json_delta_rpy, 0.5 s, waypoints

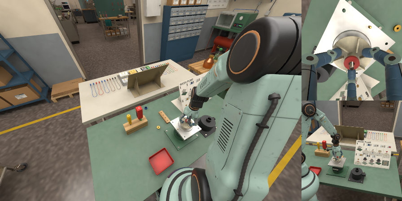R 326 -172 192, 0 0 -100, 96 27 0, 47, tips 0 -31 146, 27 16 146, -27 16 146. Base. Camera 45 185 790, 66 -22 -72, -31 -95 0

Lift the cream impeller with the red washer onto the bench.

{"arm": {"position": {"x": 0.1, "y": 0.0, "z": 0.1}, "grip": 0.11, "thumb": {"thumb_x": 0.0, "thumb_y": 16.6, "thumb_z": 0.1}, "index": {"index_x": -12.8, "index_y": -7.6, "index_z": 0.2}, "middle": {"middle_x": 12.0, "middle_y": -6.6, "middle_z": 0.2}}}
